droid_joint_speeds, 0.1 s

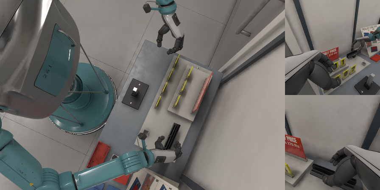R joints 38 33 -54 81 39 -34 62, 562 -134 936, 9 58 -81, 99 -15 0, 44, tips 15 17 124, 21 76 126, 4 76 125. L joints 16 35 -9 106 68 -72 12, 445 196 1037, -18 -55 -82, -95 31 0, 29, tips 15 -25 124, 21 -69 125, 4 -69 125. Torso joints 443. Base. Camera 450 -173 2100, -3 16 -99, 96 28 1

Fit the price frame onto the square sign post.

[0.02, -0.18, -0.16, -0.56, 0.21, 0.38, -0.34, 0.57, -0.001, 0.018, -0.005, 0.000, -0.012, 0.000, 0.002, -0.020, 0.001, 0.00, 0.00, 0.00, 0.00, 0.00, 0.00, 0.00, 0.69, 0.000, 0.000, 0.000, 0.000, 0.000, 0.000, 0.000, 0.000, 0.000, 0.000, 0.000, 0.000, 0.00]
